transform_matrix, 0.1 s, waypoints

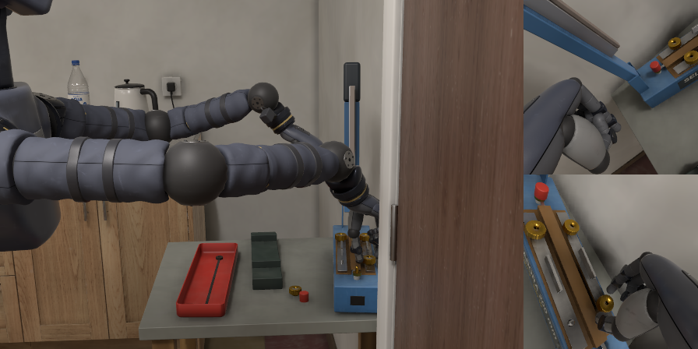R 721 -71 81, -3 -2 -100, 92 40 -4, 17, tips 15 25 124, 15 69 125, 6 44 73, -10 41 66, -22 39 59. L 668 240 152, 0 0 -100, -97 24 0, 0, tips 21 -44 80, 18 -47 124, 6 -43 74, -10 -40 66, -23 -38 59. Base. Camera 375 -1163 525, 13 96 -24, 99 -14 -2
right matrix: -0.396 0.918 -0.031 0.721 0.918 0.395 -0.018 -0.071 -0.004 -0.036 -0.999 0.081; gripper: 0.017; thumb: 0.015 0.025 0.124; index: 0.015 0.069 0.125; middle: 0.006 0.044 0.073; ring: -0.010 0.041 0.066; little: -0.022 0.039 0.059
left matrix: -0.242 -0.970 -0.001 0.668 -0.970 0.242 0.001 0.240 -0.001 0.002 -1.000 0.152; gripper: 0.000; thumb: 0.021 -0.044 0.080; index: 0.018 -0.047 0.124; middle: 0.006 -0.043 0.074; ring: -0.010 -0.040 0.066; little: -0.023 -0.038 0.059
base: 0.000 0.000 0.000

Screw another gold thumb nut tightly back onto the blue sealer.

right matrix: -0.434 0.900 -0.035 0.722 0.901 0.434 -0.014 -0.071 0.002 -0.038 -0.999 0.078; thumb: 0.015 0.024 0.124; middle: 0.006 0.043 0.074; little: -0.021 0.040 0.058
left matrix: -0.241 -0.970 -0.001 0.669 -0.970 0.241 0.002 0.240 -0.001 0.002 -1.000 0.151; index: 0.018 -0.047 0.125
